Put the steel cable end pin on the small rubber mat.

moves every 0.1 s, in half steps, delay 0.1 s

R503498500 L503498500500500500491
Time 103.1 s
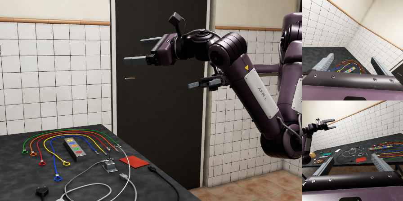C510 R557546597430507429432521570110e684530640 L489505481410509543536458583110e591562445

L501512511498496496500
L496532530495488493482
L490552546493480489500
L487564557490476487473
L491564555490478487500e530520532
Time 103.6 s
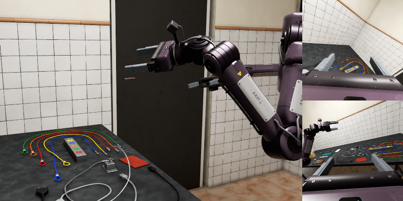C510 R557546597430507429432521570110e684530640 L486516491407519530521460589089e595565450

L495560545493480486500e524504496
L497556536493482486491e494470431
L495556532492484488500
L494556529493482489500
L494558529495482491500e411424438
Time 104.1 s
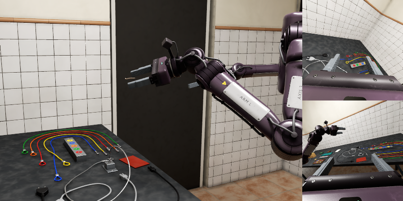C510 R557546597430507429431521570110e684530640 L485532502406532512501466594074e589556435

L493558528495482491491e406430472
L494554529493484489500e406434498
L497552529493484489500e411436515
L498556527493484489492e415444531
L497564529493482486500
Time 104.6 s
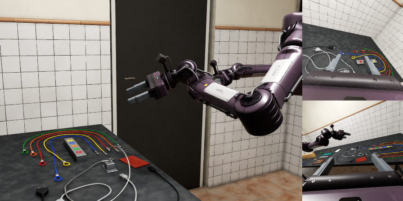C510 R557546597430507429432521570110e684530640 L482548510409541495482473595057e564537434

L496568533493482486491
L494576536491480485500
L492584538490476484491
L492590538488474483500
L489592535488476483491
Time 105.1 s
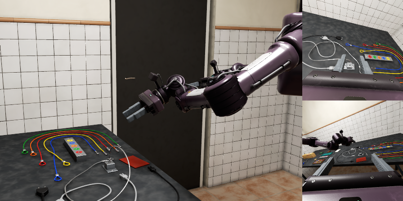C510 R557546597430507429432521570110e684530640 L479568518418551474461484591039e552532449

L486590527490476484500
L485586519490478484500
L482576509493482486500
L479566501495488491500e527534574
L478554492499494494500e525526554
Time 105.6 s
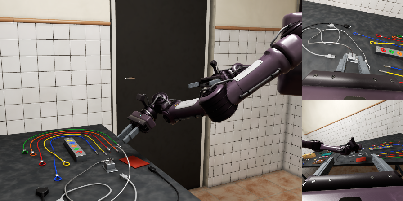C510 R557546598430507429432521570110e684530640 L473593524434558452441500581030e555544478

L477542487
L483526486
L494510492500502500500
hold
hold
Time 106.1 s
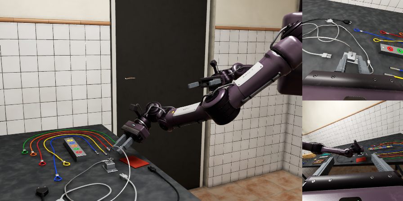C510 R557546597430507429431521570110e684530640 L470599522435559452441500581030e558547482

hold
L501498496
hold
L504496493
hold
L501498496
hold
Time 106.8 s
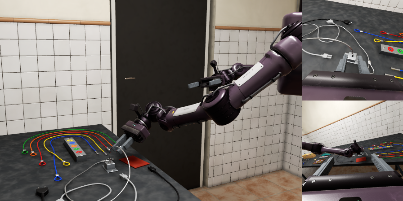C510 R557546597430507429431521570110e684530640 L470599522435559452441500581030e558547481

hold
L490508490500500500492
L480520481
L478524477
L478520479
L483516483
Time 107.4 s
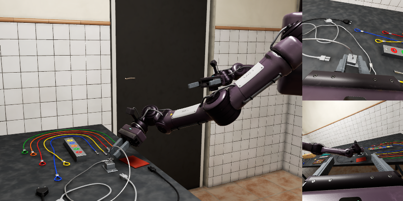C510 R557546598430507429432521570110e684530640 L465603518435559452441500580022e559548483

L489512488
L495506491
hold
hold
L501498498500498500478
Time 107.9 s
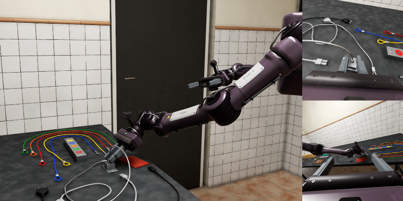C510 R557546598430507429431521570110e684530640 L463606516435559452441500581022e559548484

hold
hold
hold
hold
hold
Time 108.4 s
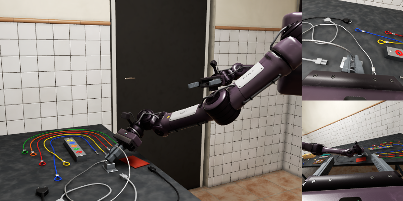C510 R557546598430507429431521570110e684530640 L463606516435559451440501580007e559548484

L503496497
L503490497
L503484497
L503476497
L501470498
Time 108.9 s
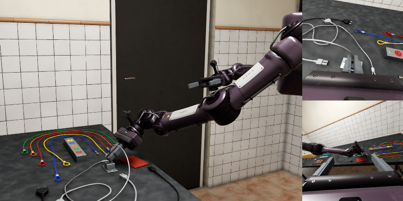C510 R557546598430507429431521570110e684530640 L463603516435559451440500580007e558547482

L501464498
L501462496
L501476496
L503492497
hold
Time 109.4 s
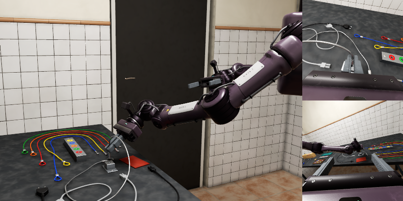C510 R557546597430507429431521570110e684530640 L463596516435559451440500580007e556546480

hold
hold
Le497496495
Le491492485
L500498497e490488484
Le490488487
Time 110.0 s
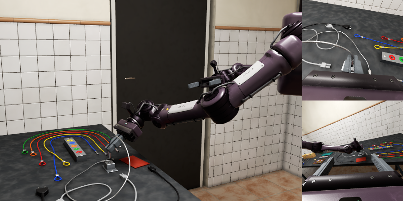C510 R557546597430507429431521570110e684530640 L463596516435558451440501580007e555544476

hold
Le494488492
hold
Le491484498
hold
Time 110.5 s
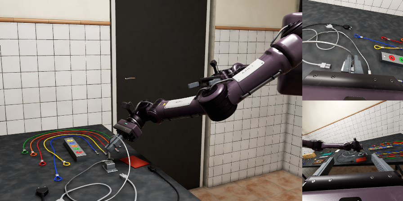C510 R557546597430507429431521570110e684530640 L463596516435559451440500580007e552541473

Le489484504
Le486482507
L504496498508494499500e493490512
L512496502520482498500
L513494506527476496500
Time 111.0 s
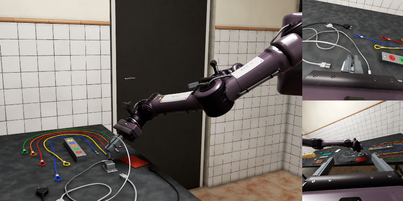C510 R557546597430507429431521570110e684530640 L463596516437561452437497578007e551539474

L516498505527474496500
L515500504525474497500
L515500504527474499500
L515500504528474497500
L516500505527474496500
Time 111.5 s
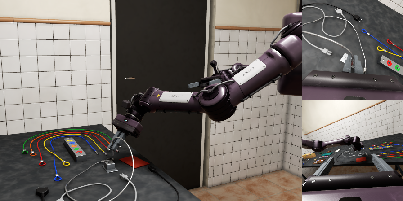C510 R557546597430507429431521570110e684530640 L467596519451575455420481557007e555544477

L516500505525474497500
L516502508527474499500
L515502507528474497500
L518502507527474496500
L518504507525474497500
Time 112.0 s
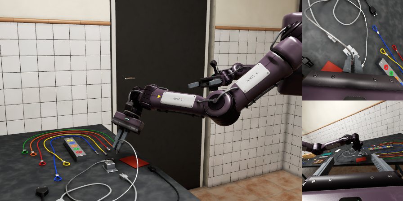C510 R557546597430507429431521570110e684530640 L471596521463587466408472529007e559549480

L516506508525474497500
L518504510527474496500
L518506510528474497500
L518508510527474499500
L518508510525476497500
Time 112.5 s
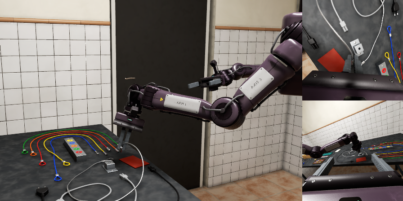C510 R557546598430507429431521570110e684530640 L475598524473594481404472497007e565554483

L518508510525474497500
L518510512528474497500
L518510512528474497500
L518512512525474497500
L518514512525474497500
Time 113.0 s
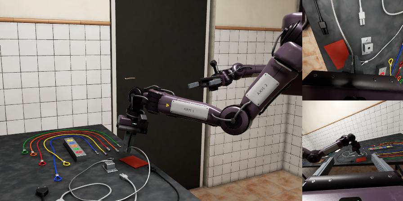C510 R557546597430507429431521570110e684530640 L480601528478597500408479467007e573559487

L515514513528474497500
L515518510528474497500
L515518510527474499500
L514520511525476497500
L512522510525476497500
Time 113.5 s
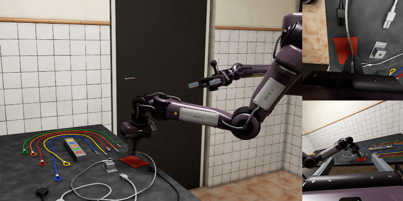C510 R557546597430507429431521570110e684530640 L484606532478596519419493442007e583563493

L508522506517482498500
L506522502507492501500
L503516500
hold
hold
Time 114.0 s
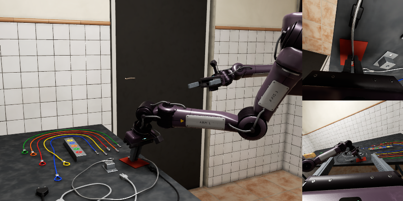C510 R557546598430507429431521570110e684530640 L485612533476593527425500433007e587564496

hold
hold
hold
L501500498501500498500
hold
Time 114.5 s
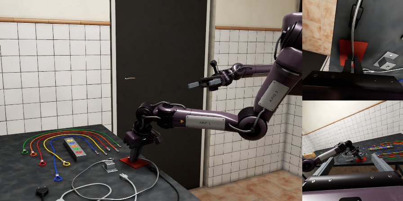C510 R557546598430507429431521570110e684530640 L485612533476593527425500434007e586564496

hold
L501498498500500500540
L501498498500500500540
L501498498500500500540
L500498497500500500540
L500498497502500501540
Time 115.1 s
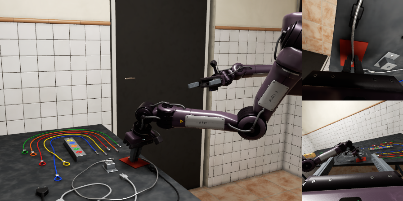C510 R557546598430507429431521570110e684530640 L485612534477594527425500434022e586563496

L501498498502500501527
L501498498500500500500
hold
hold
hold
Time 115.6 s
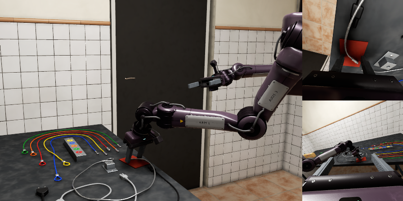C510 R557546598430507429431521570110e684530640 L485612534477593527425500434057e586563496

hold
L505486494500500503500
L512466489
L518450484502498510500
L524438481505494522500
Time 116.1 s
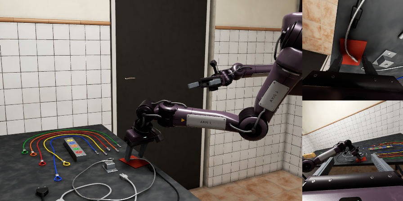C510 R557546598430507429431521570110e684530640 L487607532474593527425499433057e590565495

L531436478506492528500
L535434479504492529500
L535440482506494528500
L535448482505496525500
L533456485504494521500
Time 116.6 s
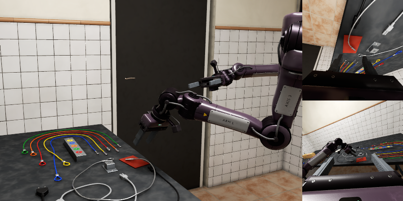C510 R557546597430507429431521570110e684530640 L495590527450582529432484429057e609570487

L530462486503494518500
L522474489503498513500
hold
L501498498502500501500
hold
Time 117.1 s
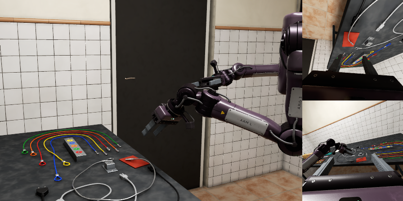C510 R557546597430507429431521570110e684530640 L501583525440575529436477426057e615571481

hold
hold
hold
hold
hold
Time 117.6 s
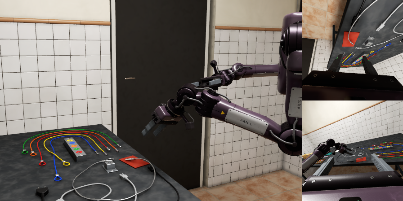C510 R557546597430507429431521570110e684530640 L501583525440574529437477426057e615571481

hold
hold
hold
hold
hold
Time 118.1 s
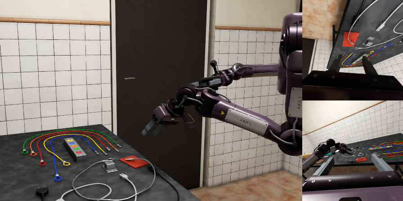C510 R557546598430507429431521570110e684530640 L501583525440574529437477426057e615571481

done
